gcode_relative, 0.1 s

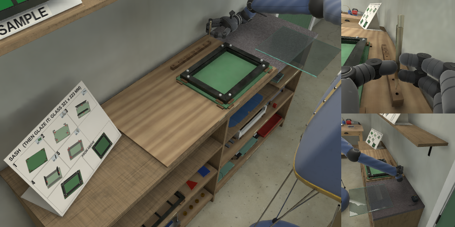R 841 -624 101, 41 91 -8, 91 -41 9, 1, tips 0 -13 158, 15 11 160, -15 11 160. Base. Camera 164 824 1124, 37 -58 -73, -84 -54 0

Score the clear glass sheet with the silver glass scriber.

G91 G1 X0.8 Y0.0 Z-2.5 A0.0 B0.0 C0.0 S0.0
